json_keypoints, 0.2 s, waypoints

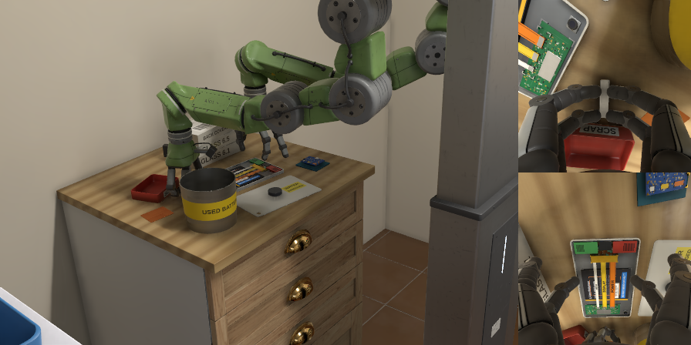R 498 58 957, 0 1 -100, -99 13 0, 126, tips 19 -89 138, 18 90 139, -18 46 146, -18 -46 146. L 532 294 906, 0 -1 -100, -43 90 -1, 6, tips 18 10 130, 18 -12 130, -18 -12 130, -18 10 130. Base. Camera -632 1231 1628, 63 -65 -41, -74 -67 -6
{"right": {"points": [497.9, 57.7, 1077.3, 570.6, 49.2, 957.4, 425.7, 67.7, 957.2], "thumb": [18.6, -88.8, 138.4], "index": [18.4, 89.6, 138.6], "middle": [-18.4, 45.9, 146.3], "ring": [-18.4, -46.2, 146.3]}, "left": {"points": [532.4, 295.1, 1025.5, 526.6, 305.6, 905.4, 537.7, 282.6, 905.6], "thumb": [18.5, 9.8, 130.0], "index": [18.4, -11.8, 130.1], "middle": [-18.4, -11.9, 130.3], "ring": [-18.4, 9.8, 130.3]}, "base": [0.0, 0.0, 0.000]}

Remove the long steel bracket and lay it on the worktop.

{"right": {"points": [498.1, 57.0, 1076.5, 570.5, 48.4, 956.5, 425.8, 66.9, 956.6], "thumb": [18.6, -88.9, 138.4], "index": [18.4, 89.9, 138.4], "middle": [-18.4, 46.1, 145.6], "ring": [-18.4, -46.4, 146.3]}, "left": {"points": [534.1, 303.4, 1017.3, 528.7, 312.0, 897.4, 538.5, 294.6, 897.3], "thumb": [18.5, 7.2, 129.0], "index": [18.4, -7.4, 128.1], "middle": [-18.4, -7.4, 128.4], "ring": [-18.4, 4.3, 127.0]}}
